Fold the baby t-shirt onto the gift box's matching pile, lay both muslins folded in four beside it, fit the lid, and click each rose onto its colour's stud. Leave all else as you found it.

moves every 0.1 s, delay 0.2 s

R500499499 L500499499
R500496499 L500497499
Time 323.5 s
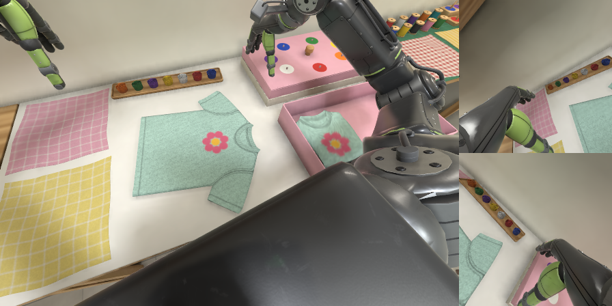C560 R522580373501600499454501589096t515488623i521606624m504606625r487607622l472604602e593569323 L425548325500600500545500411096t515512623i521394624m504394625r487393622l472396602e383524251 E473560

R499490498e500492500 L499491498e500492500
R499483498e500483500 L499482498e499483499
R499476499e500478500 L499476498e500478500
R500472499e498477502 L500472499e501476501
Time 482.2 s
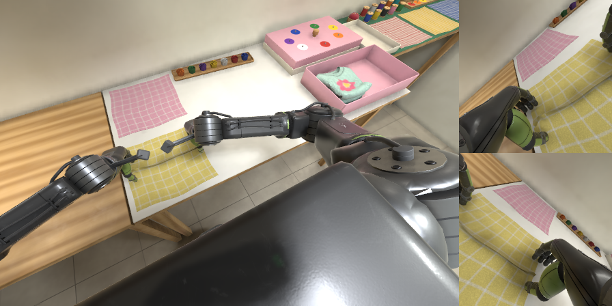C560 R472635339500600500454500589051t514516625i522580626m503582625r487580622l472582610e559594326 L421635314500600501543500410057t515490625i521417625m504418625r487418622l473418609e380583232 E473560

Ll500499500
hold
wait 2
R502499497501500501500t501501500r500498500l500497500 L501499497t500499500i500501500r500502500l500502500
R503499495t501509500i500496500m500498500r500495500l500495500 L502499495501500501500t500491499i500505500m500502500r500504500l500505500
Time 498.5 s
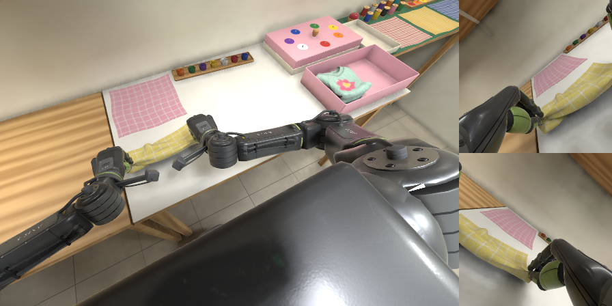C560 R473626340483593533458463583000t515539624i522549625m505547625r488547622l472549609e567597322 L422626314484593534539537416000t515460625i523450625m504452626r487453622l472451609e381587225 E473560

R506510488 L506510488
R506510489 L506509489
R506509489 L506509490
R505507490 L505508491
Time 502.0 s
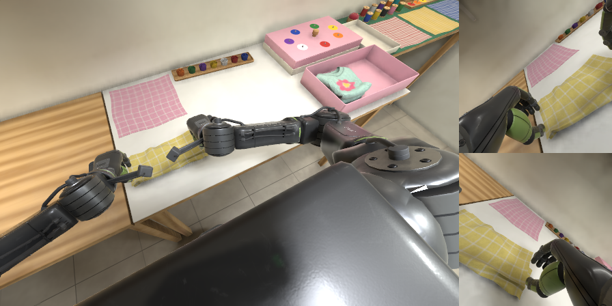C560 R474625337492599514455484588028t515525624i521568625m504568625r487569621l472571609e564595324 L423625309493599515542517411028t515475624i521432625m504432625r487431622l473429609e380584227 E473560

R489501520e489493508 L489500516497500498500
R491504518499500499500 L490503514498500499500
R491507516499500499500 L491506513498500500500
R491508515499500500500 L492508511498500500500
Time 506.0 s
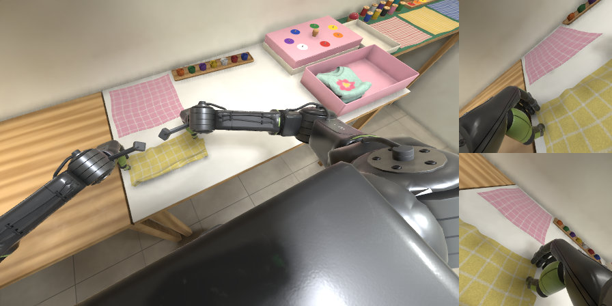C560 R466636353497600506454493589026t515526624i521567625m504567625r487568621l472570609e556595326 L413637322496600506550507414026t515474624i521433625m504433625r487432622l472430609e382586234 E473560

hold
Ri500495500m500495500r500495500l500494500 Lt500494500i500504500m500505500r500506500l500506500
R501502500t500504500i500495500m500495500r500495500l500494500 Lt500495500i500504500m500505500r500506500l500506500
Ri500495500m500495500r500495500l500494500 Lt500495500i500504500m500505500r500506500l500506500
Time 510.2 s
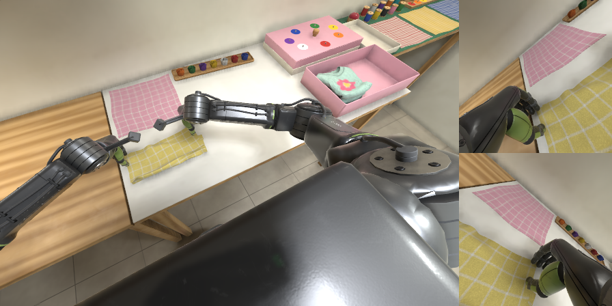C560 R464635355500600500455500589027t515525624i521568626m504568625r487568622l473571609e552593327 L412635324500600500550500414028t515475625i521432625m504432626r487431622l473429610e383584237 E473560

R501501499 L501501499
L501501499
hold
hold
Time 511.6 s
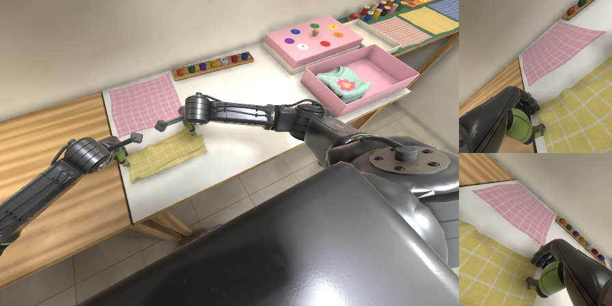C560 R464637356500600500455500589027t515526624i521568626m504568625r487568622l473571609e552594327 L412637324499600500550500414028t515475625i521432625m504432626r487431622l473429610e383585237 E473560

hold
Li501500500
hold
R501504499i500501500
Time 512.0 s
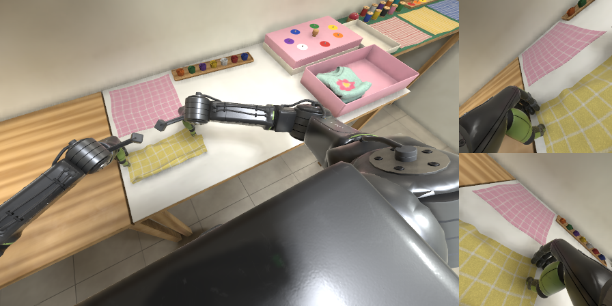C560 R464637356500600499455501589027t514526624i521568626m504568625r487569622l473571609e552594327 L412637325499600500550501414028t515475625i521432625m504432626r487431622l473429610e383585238 E473560

hold
Rt501499501m500501500 Li500499501
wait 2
Rt502499500 Li500498500
R501504500499500499500
R501503500498500499500 Lt500500499
hold
R501504499 Lt501500500i500498501
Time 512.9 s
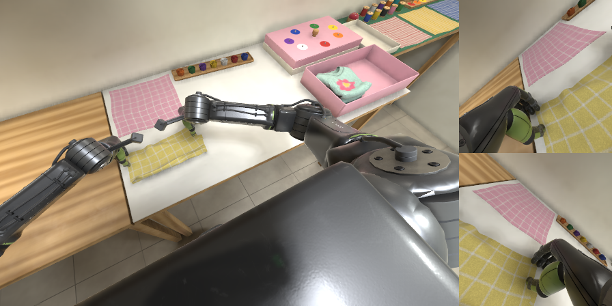C560 R464637356501600499454502589028t515525624i521568625m504569625r487568622l473571609e552594328 L412637325499600500550501414028t515475624i521432625m504432626r487431622l473429610e383585238 E473560

Li500497501
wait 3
Rm501500501
Li500496501
hold
Rt500501500m500501501
hold
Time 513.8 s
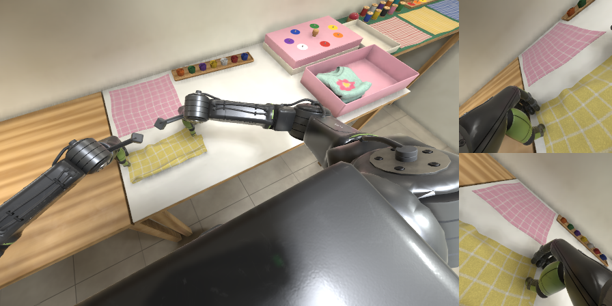C560 R464637356501600498455502589028t516525624i521568625m505568625r487569622l473571609e552594328 L412637325499600500550501414027t515475624i521432625m504432625r487431622l473429610e383585238 E473560

R501503498500500500500 L500504498500500500500i501496501
Ri500502501
R501504499t499500500
R501504499m499502500 Lt500500501
Li500496500
Rt500505500i500494500m500495500r500495500l500495500 Lt500496500i500505500m500505500r500505500l500505500
Rm500495500 L500503499t500494500
Rt500505500i500493499m500495500r500495500l500495500 Lm500506500r500505500l500505500
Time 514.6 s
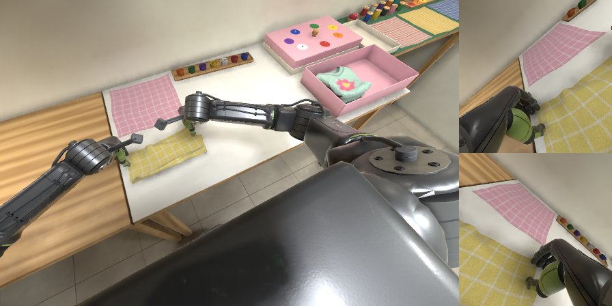C560 R464637356500600498454501589028t515525624i521568626m504569625r487569622l473571609e552594328 L412637325499600501550501414027t515474625i521431626m504432625r487431622l473429610e383586237 E473560

Rt500505500i500493500m500495500r500495500l500495500 Lt500495500i500506500m500505500r500505500l500506499
Rm500495500r500495500l500495500 L501504498t500495500i500506500m500506500r500505500l500506500
Rt500505500i500494500m500495500r500495500l500494500 Lt500494500i500506500m500506500r500505500l500506500
Rt500505500i500493500m500495500r500495500l500494500 Lt500494500i500506500m500506500r500505500l500505500
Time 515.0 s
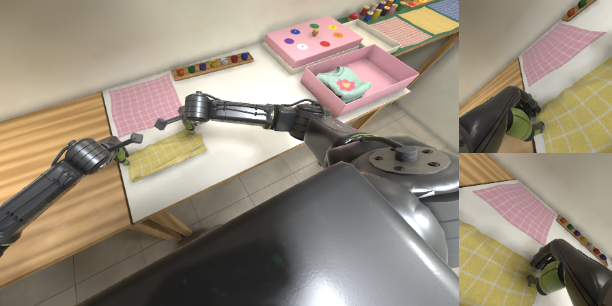C560 R464637356500600498454502589016t515530625i521560626m504562625r487562622l472565609e552594328 L412637325499600501550501414016t515469625i521437626m504439626r487438622l472436609e383585237 E473560

Rt500505500i500494500m500495500r500495500l500494500 L500503499t500493500i500506500m500506500r500505500l500506500
Rt500505500i500493499m500495500r500494500l500494500 Lt500492499i500507499m500506499r500505500l500506500
R501505499t500505500i500494498m500495500r500494500l500494500 Lt500491499i500507499m500506499r500506500l500506500
Rt500506500m500495500r500494500l500494500 Lt500492499i500506499m500505500r500506500l500505500
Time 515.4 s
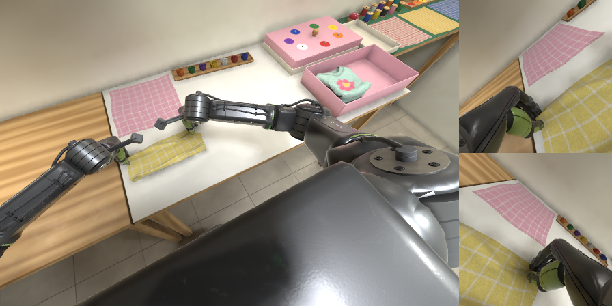C560 R464637356500600498455502589003t515536625i521553626m504556625r487556622l472557609e552594328 L412637325499600501550501414005t515465625i521444626m504446626r487444622l472444609e383585237 E473560

R501504499t500501499m500495500r500495500 Lt500492499r500506500
Rt500506498m500499499 L500504499t501493498m500501500
Rt501513496i499493498m500498499 Lt501485495i498509497m500503498
Rt502520493i499490496m501497498 Lt502479492i498512495m501504497
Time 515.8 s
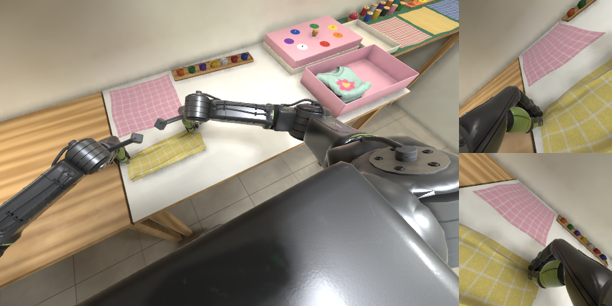C560 R464637356500600498454502589000t515538625i521551626m504550626r487548622l472550610e552594328 L412637325499600501550501414000t515461626i522448626m504452626r487451622l472450610e383585238 E473560

Rt502521493i499489496 Lt503477492i498513495
L500503498t503478492
Lm500503499
Rt502520492i498489495m500495497
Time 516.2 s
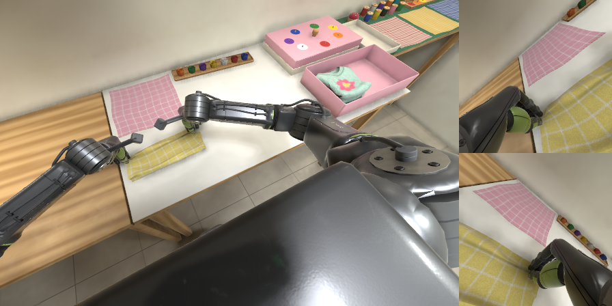C560 R464637356500600498454502589000t515540625i522550626m504549625r487547622l472549610e552594328 L412637325499600501550501414000t513459625i522448626m505454624r487453622l472451610e383586237 E473560

hold
Ri498488495
Rm500495498
hold
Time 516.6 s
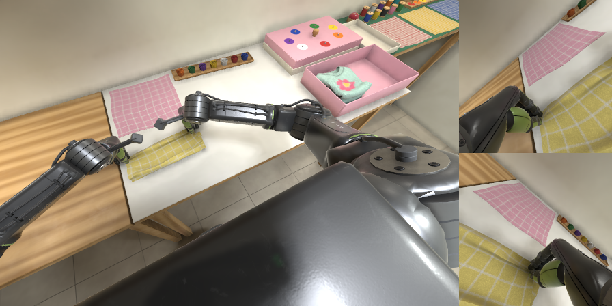C560 R464637356500600498454502589000t515541625i522551626m504550625r487547622l472549610e552594328 L412637325499600501550501414000t513459625i521448626m504454625r487453622l472451610e383586237 E473560

R502502499 L500502498
R502499499501500500500 L500499498
R502494498502500500500 L501494497500501501500
R503488496503500501500 L502488496501501501500
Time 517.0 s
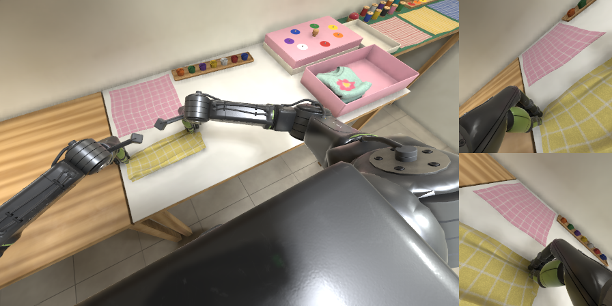C560 R464637356500600498454502589000t515541625i522551626m504550625r487547622l472549610e552594327 L412637325499600501550501414000t513459625i521448626m504454625r487453622l472451610e383585237 E473560

R503483494503500501500 L502484495
R504483494502500501500 L502484495501501500500
R504484494502500501500 L502485495501501501500
R503485494502500501500 L502486495501501501500
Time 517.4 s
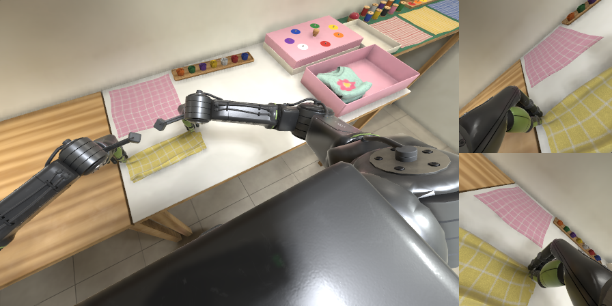C560 R465632354500600502454498589000t515541625i522550626m504549625r487547622l472549610e553593327 L413632323499600502549502413000t513459625i521448626m504454625r487453622l472451610e382584236 E473560

R504486493502500501500 L503485495502501501500
R505486492 L504486494
R505486491501500501500 L504486493501501501500
R505486490502500501500 L505486492501501501500
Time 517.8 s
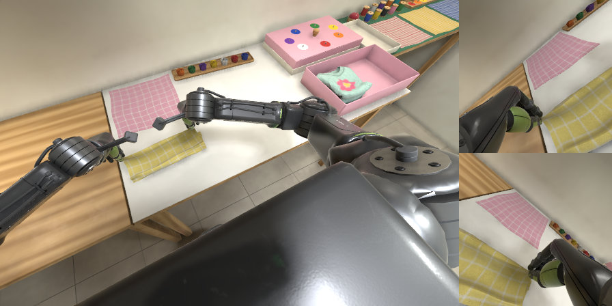C560 R467626351498600505454495589000t515541625i522550626m504549625r487547622l472549610e555592328 L414626321497600504548505412000t513459625i521448626m504454625r487453622l472451610e381582235 E473560

R506488489 L505487491502501501500
R506488489501500500500e504495502 L505487491
R506489490501500501500 L505489492501501500500
R505492492 L504491494
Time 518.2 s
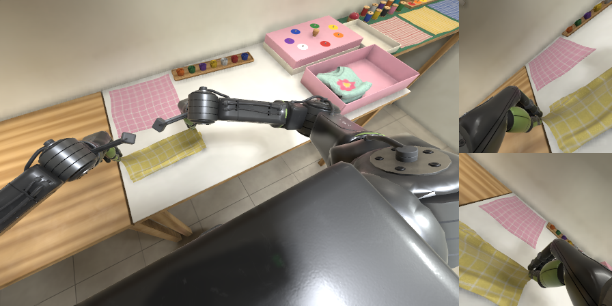C560 R469621347497600507454493589000t515541625i522550626m504549625r487547622l472549610e556592328 L415621318496600506547507412000t513459625i521448626m504454625r487453622l472451610e380581233 E473560

R503496494 L503495495500501500500
hold
hold
hold
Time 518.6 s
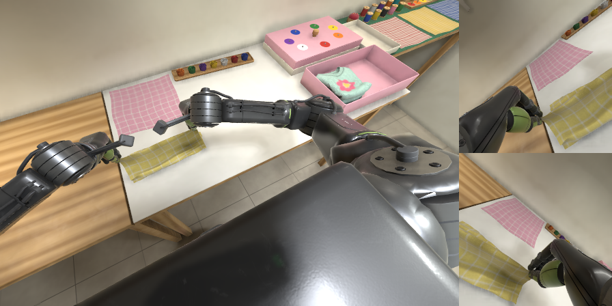C560 R470618345496600508454491589000t514541625i522550626m504549625r487547622l472549610e558591328 L416618315496600507546508411000t513459625i521448626m504454625r487453622l472451610e379580232 E473560

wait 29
R502497498501500500500 L501497498501500501500
R502494497 L502494497
R503491496 L503492496
R503489495501500501500 L503489496501500500500
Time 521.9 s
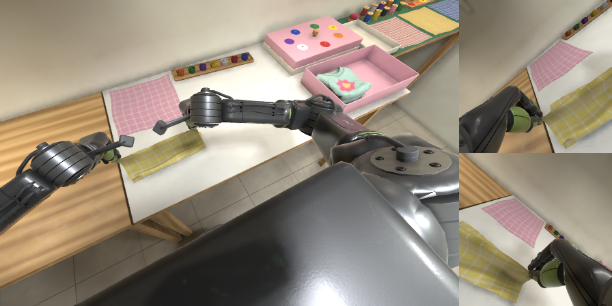C560 R471618344497600508454491589000t515541625i522550626m504549625r487547622l472549610e558591328 L417618315495600508545509411000t513459625i521448626m504454625r487453622l472451610e379580232 E473560

R504486494 L504486494502500501500e497493501
R505484493501500501500 L505484493
R505483493502500501500 L505483493501500501500
R505482493502500501500 L505482494502500501500
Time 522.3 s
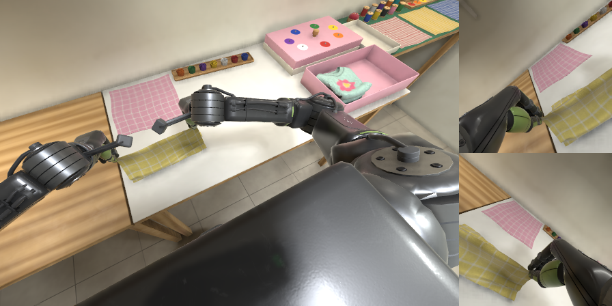C560 R472613342496599509455490588000t514541625i522550626m504549625r487547622l472549610e558590329 L418613313495599510545511412000t513459625i521448626m504454625r487453622l472451610e378578232 E473560

R505482493 L505482494
R504483494501500501500 L505483494501500500500
R504482495502500501500 L505482495502500500500
R504482495502500501500 L503482496502500501500
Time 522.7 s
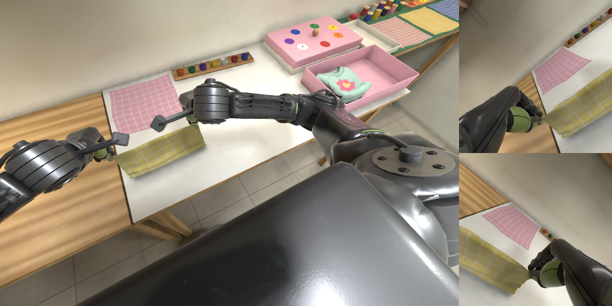C560 R474606340494599512455487588000t514541625i522550626m504549625r487547622l472549610e557588330 L420605311494599511545513412000t513459625i521448626m504454625r487453622l472451610e377576233 E473560

R503482496e496492505 L503482497
R503482496501500501500e497490506 L503483497501500501500
R503482497502500501500 L503482497502500501500
R503482497 L504482497502500501500
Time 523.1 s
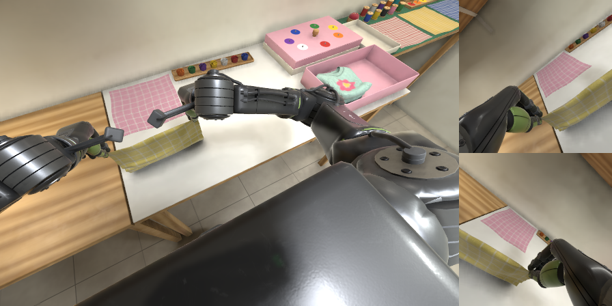C560 R475598338493599514455484588000t514541625i522550626m504549625r487547622l472549610e556586332 L421598310493599514545516412000t513459625i521448626m504454625r487453622l472451610e377574234 E473560

R503482497501500500500 L503482498
R503482497501500500500 L503482498501500501500
R503482497502500501500e498486507 L503482498501500501500
R503482497e501479509 L503481498502500501500
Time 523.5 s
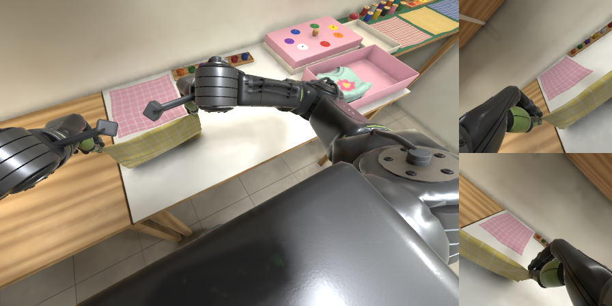C560 R476591337492598516455482587000t514541625i522550626m504549625r487547622l472549610e554582334 L422591309492598516545518413000t513459625i521448626m504454625r487453622l472451610e377571236 E473560

R504482498501500501500e501476508 L503481498
R503482498501500501500e502476508 L502482498501500501500
R503482498e502475508 L502482498501500501500e499488505
R503480498502500501500e502474507 L502481498502500501500e497482504
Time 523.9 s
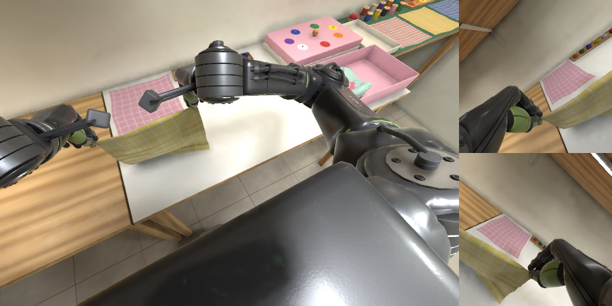C560 R477584336491598518455480587000t514541625i522550626m504549625r487547622l472549610e554574337 L423583308490598518545520413000t513459625i521448626m504454625r487453622l472451610e377568239 E473560

R503481498e503475506 L503481498e496478503
R502482498e503476505 L503482499501500500500e497478503
R502484499501500500500e503479503 L502484499501500500500e497481502
R502487500e503483502 L501487499501500501500e497485501
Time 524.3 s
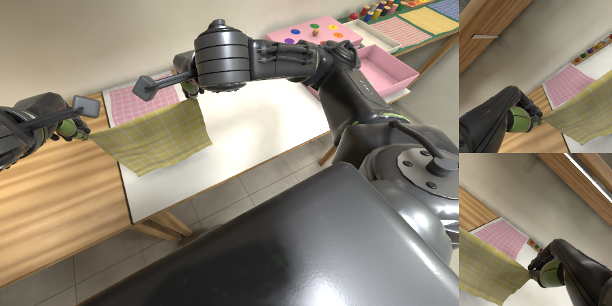C560 R478576336490597520455477587000t514541625i522550626m504549625r487547622l472549610e555564340 L423576308489597520544523413000t513459625i521448626m504454625r487453622l472451610e376561241 E473560

R501490499501500501500e503487501 L501490499501500501500e497487500
R501492499e502490501 L501492499e499490499
R501495499e502494500 Le498494499
hold
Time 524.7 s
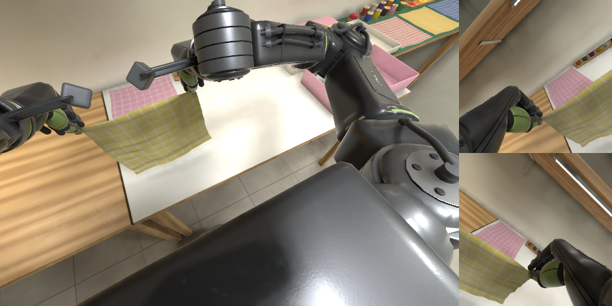C560 R478571336489597522456476586000t514541625i522550626m504549625r487547622l472549610e556556341 L424571308488597522544525414000t513459625i521448626m504454625r487453622l472451610e375553242 E473560

hold
hold
hold
hold
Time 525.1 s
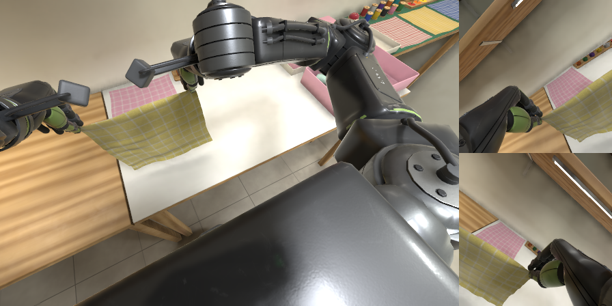C560 R478570336489597522456476586000t514541625i522550626m504549625r487547622l472549610e557554341 L424570308489597522544524414000t513459625i521448626m504454625r487453622l472451610e375552242 E473560

hold
hold
hold
hold
